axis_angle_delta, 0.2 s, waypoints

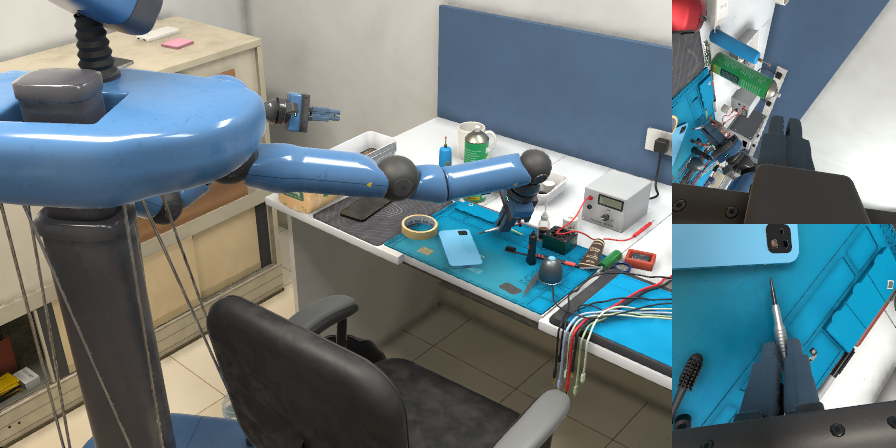R 444 -766 789, 38 25 -89, 84 30 45, 9. L 598 -325 998, 40 -89 -21, 31 -8 95, 4. Base. Camera -1325 -737 1774, 85 19 -49, 19 -98 -4

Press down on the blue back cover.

right position: 0.0 0.0 0.0; gripper: 0.6
left position: 0.0 -2.6 -0.2; rotation: -0.16 0.95 0.25 15.7; gripper: 0.7
base: 0.0 0.0 0.0
